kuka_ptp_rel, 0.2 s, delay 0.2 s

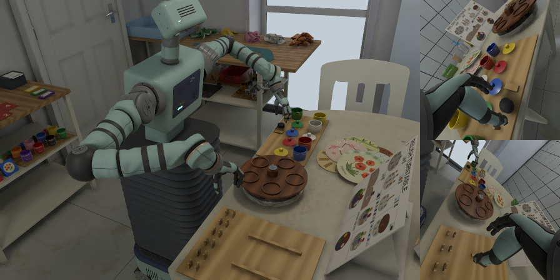R joints 26 90 -14 122 123 -66 -6, 419 -285 941, 0 0 -100, 51 86 0, 52, tips 13 7 105, 20 72 105, 5 72 105. L joints -28 79 15 122 94 -45 -3, 350 402 820, 0 0 -100, -86 51 0, 58, tips 13 -4 105, 20 -74 105, 5 -75 105. Torso joints 204. Base. Camera 819 -1021 1637, -44 72 -53, 87 48 -7

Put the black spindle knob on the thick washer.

R: GRIP(51.8)
L: PTP_REL {A1 1.14, A2 -0.65, A3 -1.85, A4 -0.73, A5 -0.87, A6 0.47, A7 -0.56}
L: GRIP(47.4)
L: SET_thumb({thumb_x 0.0, thumb_y -3.0, thumb_z 0.6})
L: SET_middle({middle_x 0.0, middle_y 1.5, middle_z 0.1})
